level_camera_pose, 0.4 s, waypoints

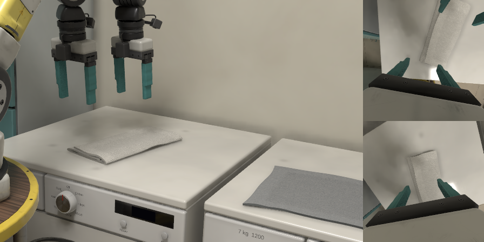R -113 314 1419, 6 100 7, 77 0 -64, 85. L -248 313 1326, 5 100 7, 82 0 -57, 85. Camera 458, 1 27 96, 100 -5 0
R472578605506600507577500436085 L438578582505600507582500443085

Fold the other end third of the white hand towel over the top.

R469572590499600499578500438085 L434572580503600504582499442085
